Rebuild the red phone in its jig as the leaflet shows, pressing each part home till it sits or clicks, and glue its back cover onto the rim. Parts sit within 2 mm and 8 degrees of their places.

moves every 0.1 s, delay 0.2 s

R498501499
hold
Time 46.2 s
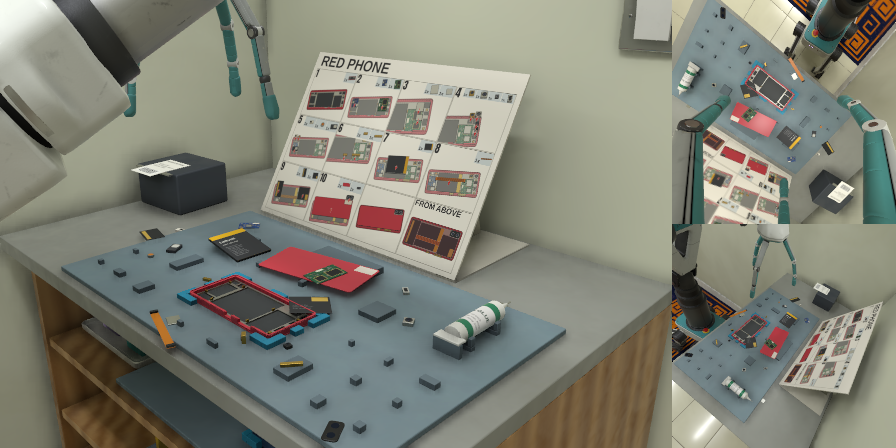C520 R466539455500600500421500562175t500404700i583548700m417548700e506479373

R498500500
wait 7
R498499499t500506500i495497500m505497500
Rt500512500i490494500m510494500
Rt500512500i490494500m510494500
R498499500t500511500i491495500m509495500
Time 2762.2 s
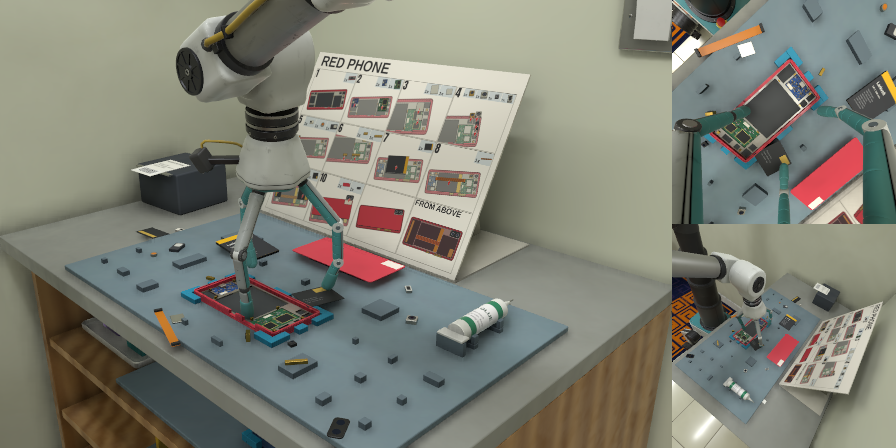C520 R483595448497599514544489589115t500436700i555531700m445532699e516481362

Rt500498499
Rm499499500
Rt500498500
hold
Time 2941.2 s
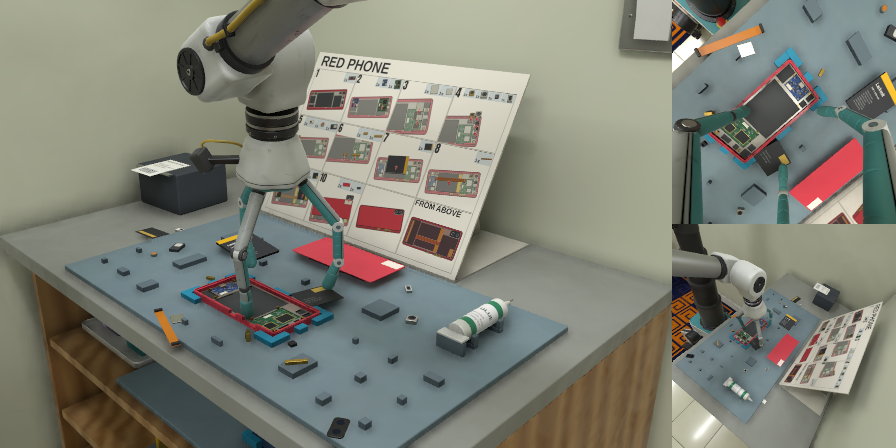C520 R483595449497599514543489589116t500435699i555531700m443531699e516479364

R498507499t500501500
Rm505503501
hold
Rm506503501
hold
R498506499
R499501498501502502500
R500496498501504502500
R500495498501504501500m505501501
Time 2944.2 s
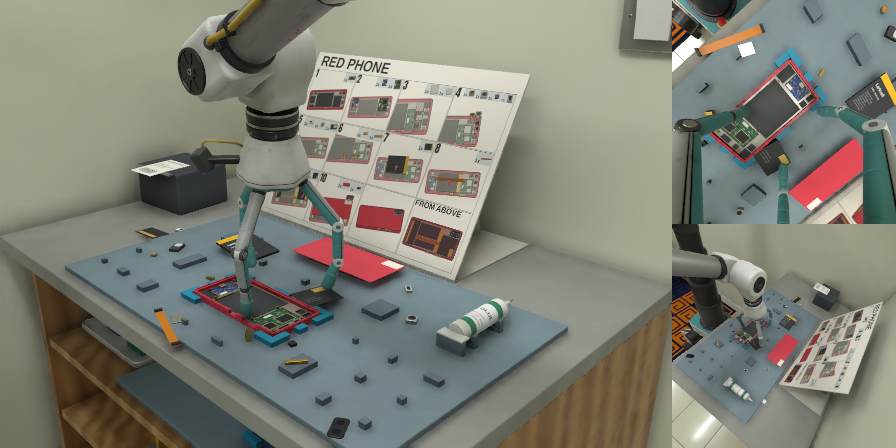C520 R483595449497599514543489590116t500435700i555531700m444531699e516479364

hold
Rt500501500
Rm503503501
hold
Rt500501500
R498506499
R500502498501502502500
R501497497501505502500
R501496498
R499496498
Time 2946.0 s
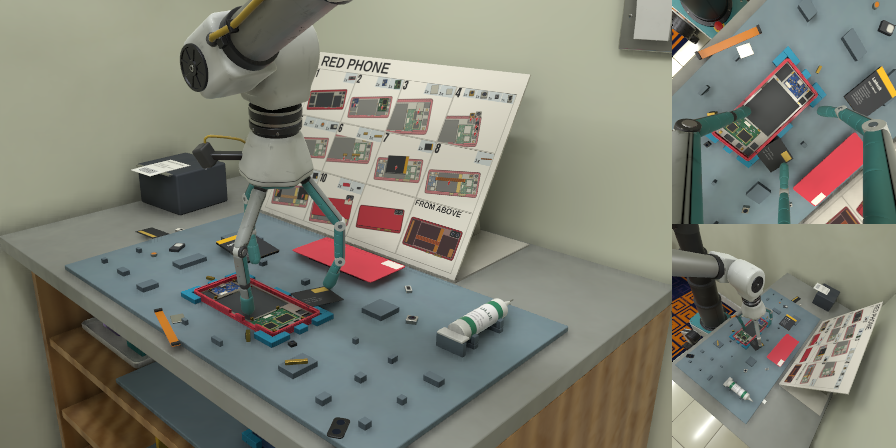C520 R484595448496599515547489587115t500436699i555531700m445532700e516478362

hold
Rt500499500
R498506500m502500500
Rt500499501
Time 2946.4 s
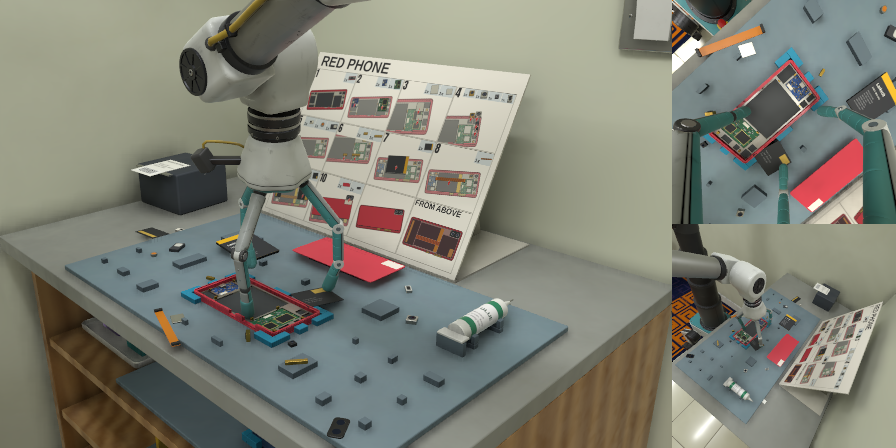C520 R483596448496599514543489590116t500436699i555531700m443532699e516479363

Rm503501500
R498506499
Rm504501501
hold
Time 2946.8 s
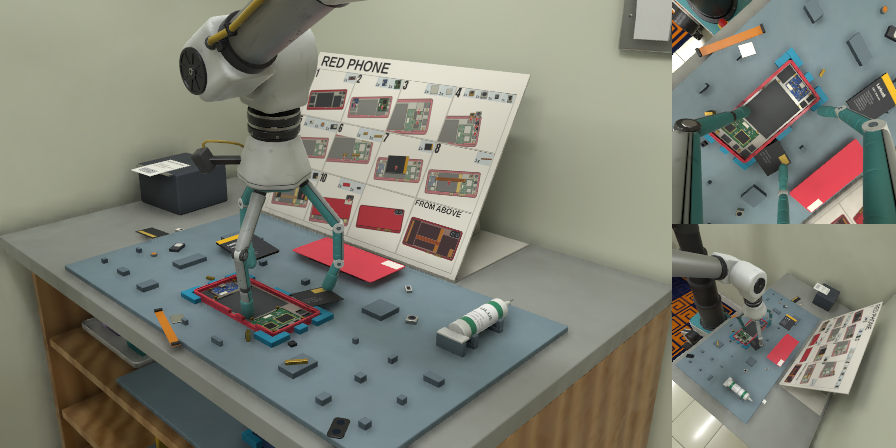C520 R483596449496599513543490590116t500436700i555531700m443532699e516479364

hold
hold
hold
Rm504501502
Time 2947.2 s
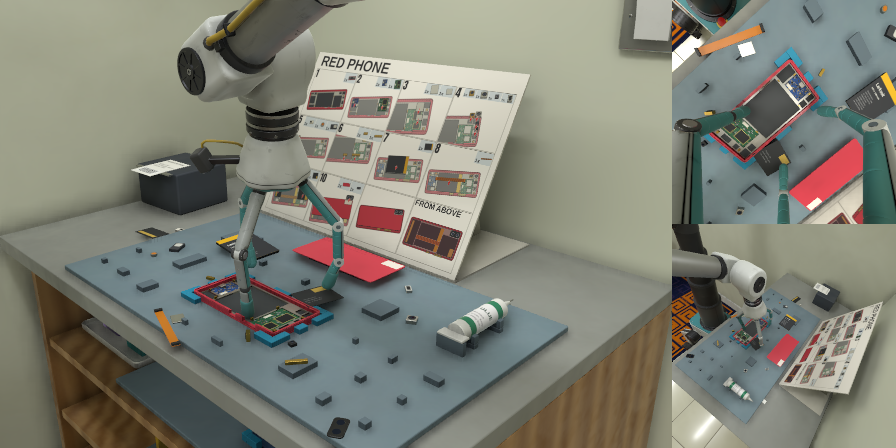C520 R483595449497599514543489590116t500435700i555531700m444532699e516479364

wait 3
Rt500501500
Rm504502501
R498507498m505502501
R499502498501502502500
R501497497501504502500
R501496498501504502500
R499496498m502499501
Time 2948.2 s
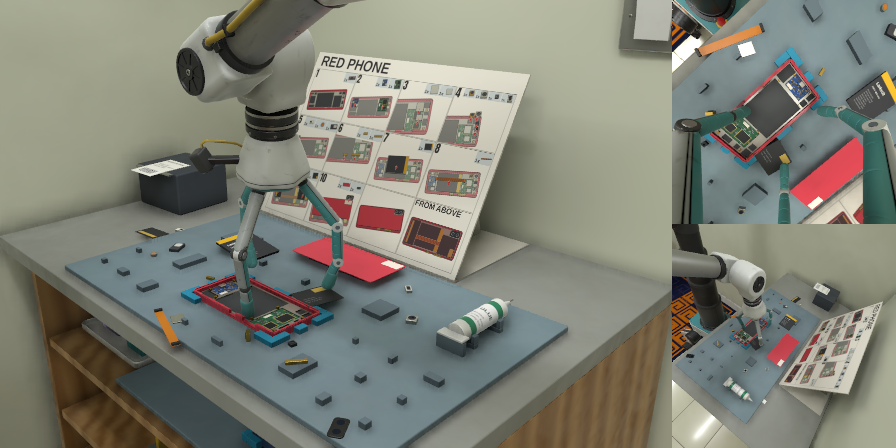C520 R483595448497599514545489589115t500436700i555531700m445533700e516479363

R498498499500501500500m498499500
Rm497499499
Rm497499499
hold
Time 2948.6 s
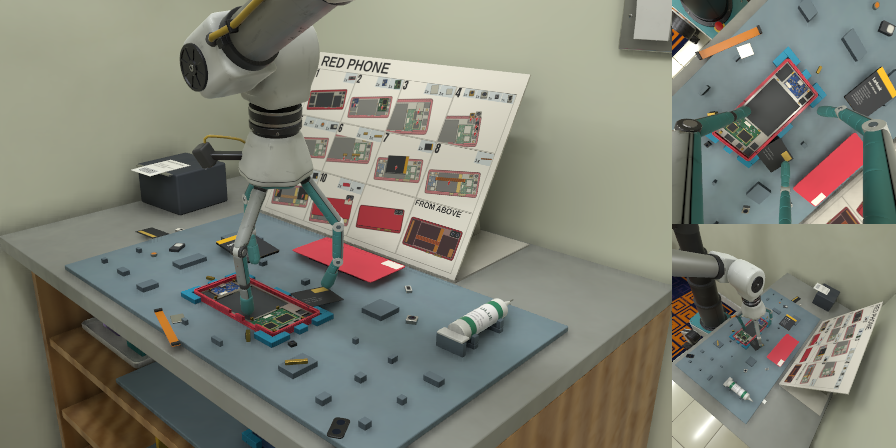C520 R484594448496599515547489587113t500436700i555531700m447533701e516479362

R498503499
R498507499501500499500m499500500
R497510499501498499500
R496509500500495500500
R496507501500494501500e500497509
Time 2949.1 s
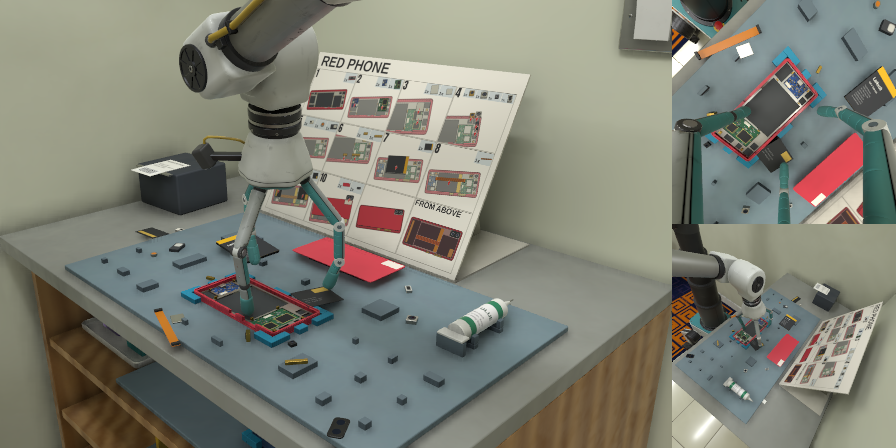C520 R484595448496599515547489587114t500436700i555531700m445532700e516479362

Rt500499500e500498506
hold
Rm502501500
Rm503502500
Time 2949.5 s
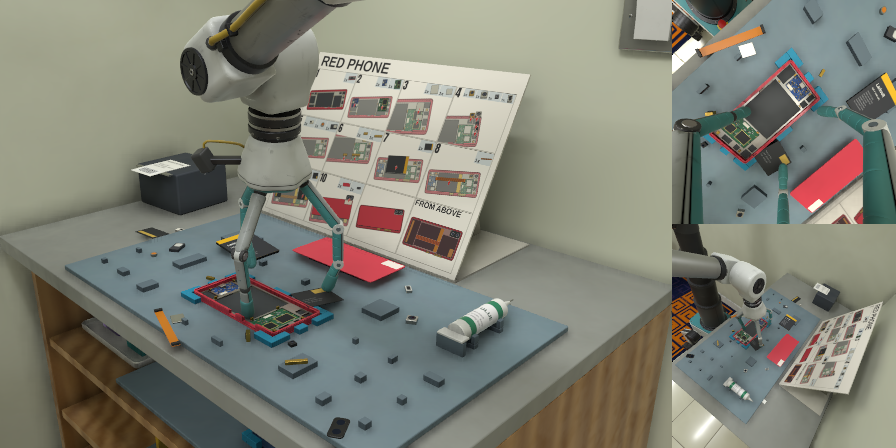C520 R483596448495599514543489590115t500437699i555531700m443531699e516478364

Rt500499501
Rm503502501
Rm503502501
Rm503502501
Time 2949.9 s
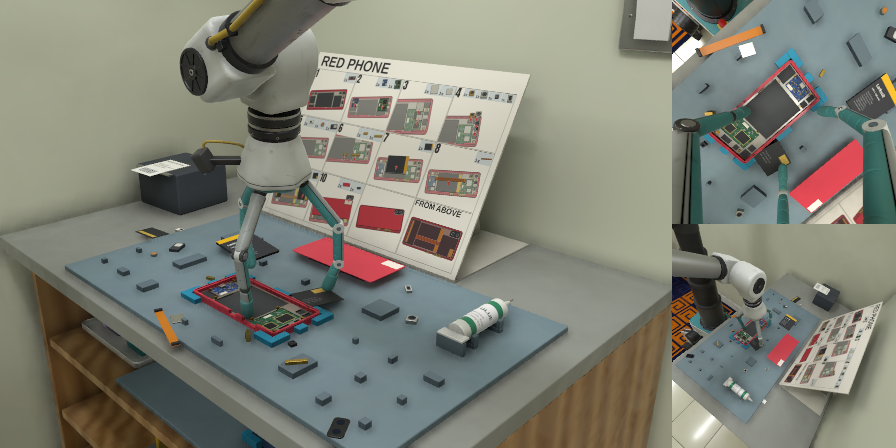C520 R483596449495599514543489590115t500436699i555531700m443531699e516478364

Rm503502501
hold
Rm503502502
hold
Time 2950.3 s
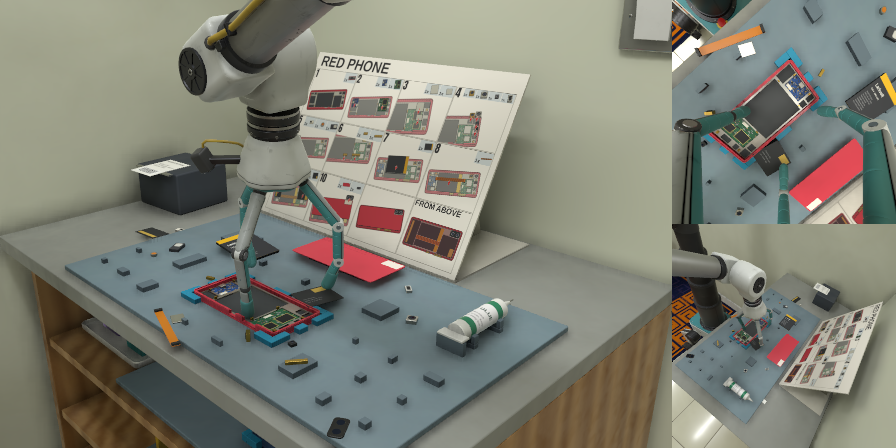C520 R483595449496599514543489590116t500435700i555531700m444532699e516479364

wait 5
R499505498500501501500
R500499497500504501500m502501501
R501496497500505501500
Rt500500499
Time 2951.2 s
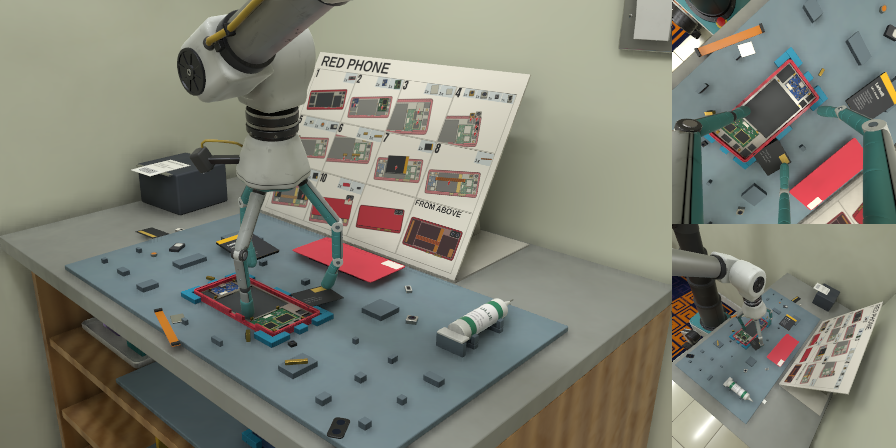C520 R483595449497599514544489589115t500436700i555531700m446533700e516479364

Rm499499500
Rm498499499
Rm498499499
R498500500
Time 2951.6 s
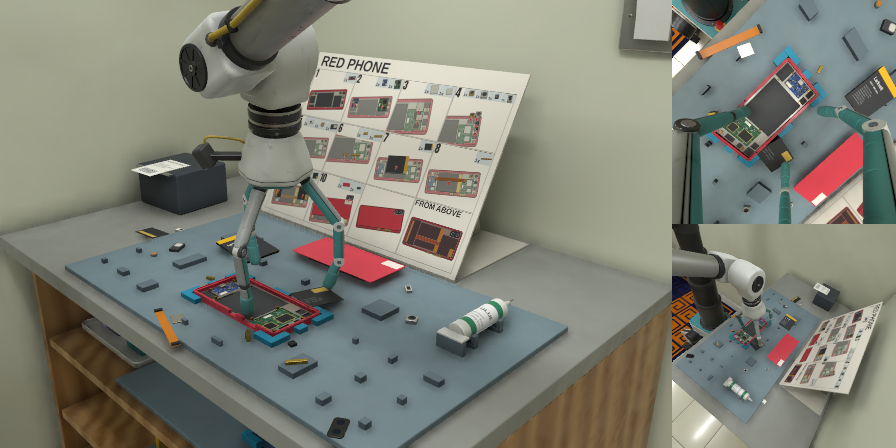C520 R484594448496599514547489587114t500436699i555531700m446533700e516478362

hold
R498505499501500500500
R498509500
R497510500501497500500
R496507502500494500500
R495506501t500501501
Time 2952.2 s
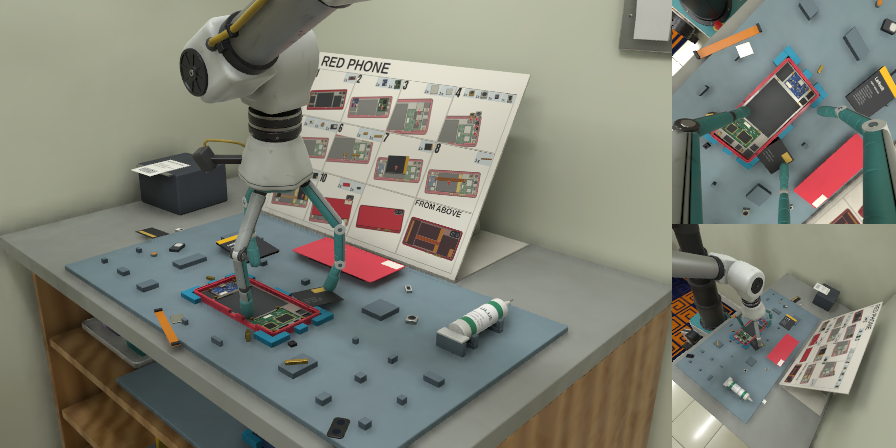C520 R484595448496599515547488587115t500436699i555531700m444532699e516479362

hold
Rm502500501
hold
Rm503500501
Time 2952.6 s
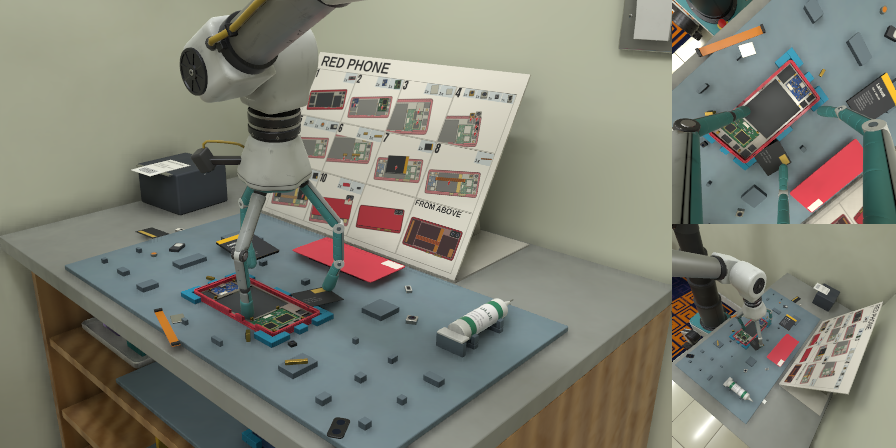C520 R483596448496599514543489590116t500436699i555531700m443532699e516479364

hold
Rm504500501
Rt500501501
R498507499501499501500
Rm505501501
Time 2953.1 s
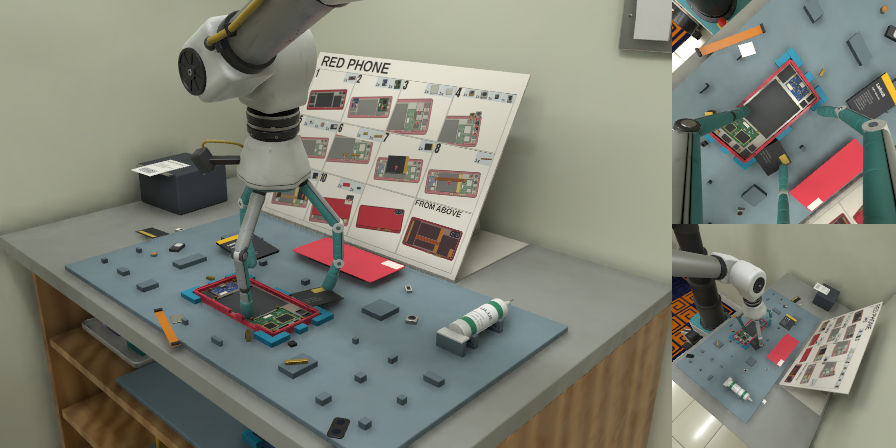C520 R483595449496599514543489590116t500435699i555531700m443532699e516479364

hold
hold
Rt500502500m505501501
hold
Rm506501501
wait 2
R498506499
R499501499501502502500m506501502
R500496498501505502500
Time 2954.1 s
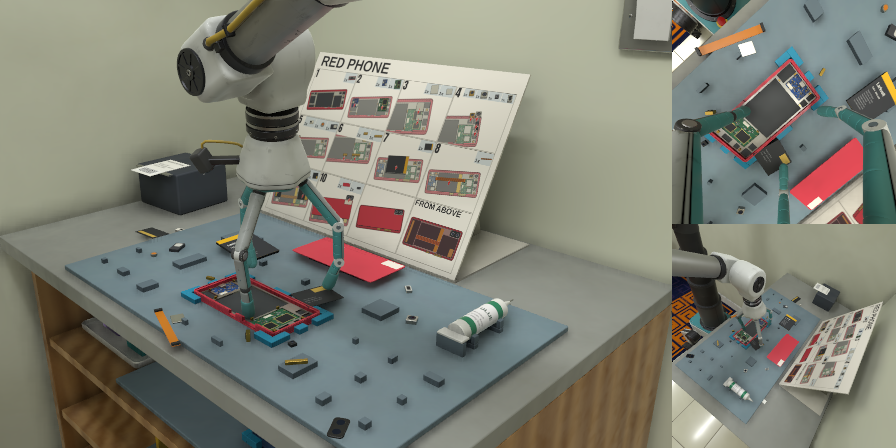C520 R483595448497599514543489589115t500436700i555531700m444532699e516479364

hold
R499496498
Rt500499500m498499499
Rm496499499
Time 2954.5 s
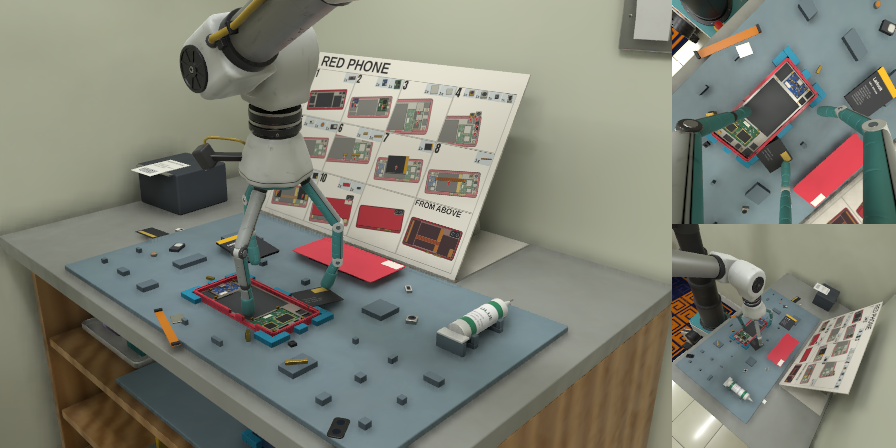C520 R484594448496599515547489587112t500437700i555531700m449533701e516479362

Rm496499499
hold
R498503500500500499500
R497508500m499500500
R497511500500498499500
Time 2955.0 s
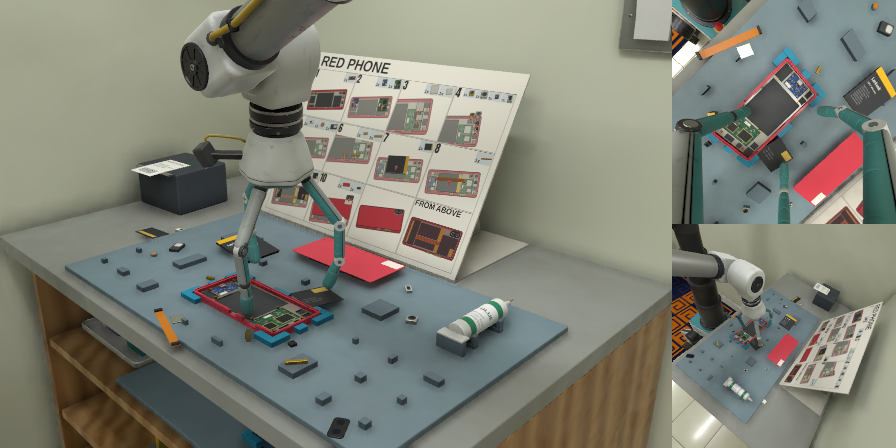C520 R484594448496599515547489587114t500436700i555531700m445532700e516478361

R496509501500495500500
R496507500500494500500m500501500
hold
hold
